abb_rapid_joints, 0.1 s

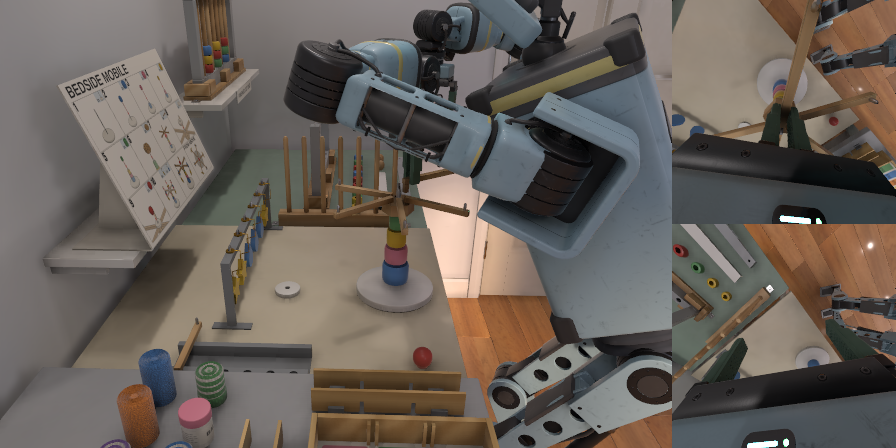R joints 148 64 -101 121 -70 97 -31, 404 -297 322, 0 0 -100, -100 3 0, 110. L joints 137 17 -94 121 -72 82 157, 332 12 265, -1 -1 -100, -82 58 0, 11. Torso joints 406. Base. Camera 6 1000 653, 41 -80 -43, -89 -45 -1
T_ROB_R: MoveAbsJ [147.6,63.8,-101.3,121.1,-70.1,97.1,-31.0], vmax, fine, tool0;
T_ROB_R: g_MoveTo 110.0;
T_ROB_L: MoveAbsJ [136.6,16.5,-93.8,120.9,-72.1,81.6,157.1], vmax, fine, tool0;
T_ROB_L: g_MoveTo 11.0;
Set_torso [405.8];
Set_base [0.0,0.0,0.0];

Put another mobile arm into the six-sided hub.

T_ROB_L: MoveAbsJ [136.4,16.3,-94.4,121.4,-72.7,81.3,158.0], vmax, fine, tool0;
T_ROB_L: g_MoveTo 0.0;
Set_base [-0.3,0.0,0.0];
